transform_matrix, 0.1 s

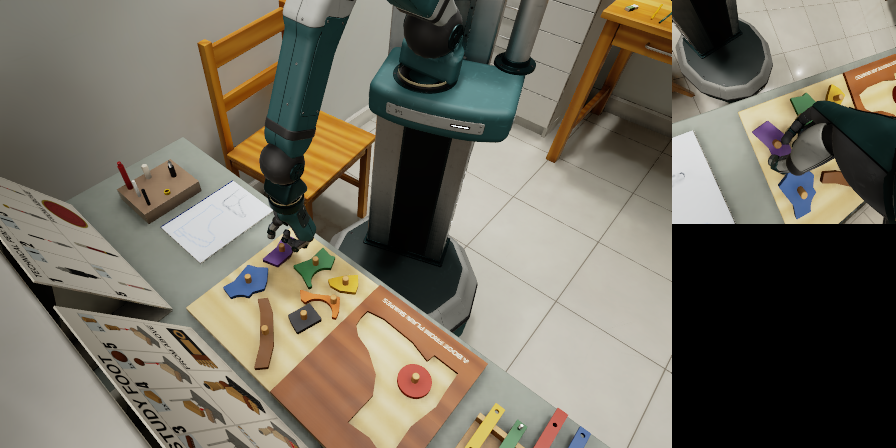R 446 -180 58, 6 -60 -80, -8 80 -60, 6, tips 15 31 124, 19 59 108, 6 43 74. Base. Camera 975 164 814, -61 -25 -75, -38 93 0
matrix: -0.995 -0.077 0.057 0.446 -0.096 0.795 -0.599 -0.180 0.001 -0.602 -0.799 0.058; gripper: 0.006; thumb: 0.015 0.031 0.124; index: 0.019 0.059 0.108; middle: 0.006 0.043 0.074
base: 0.000 0.000 0.000

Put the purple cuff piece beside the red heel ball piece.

matrix: -0.995 -0.077 0.057 0.446 -0.095 0.795 -0.599 -0.180 0.001 -0.602 -0.799 0.053; gripper: 0.007; thumb: 0.015 0.029 0.124; middle: 0.006 0.044 0.075
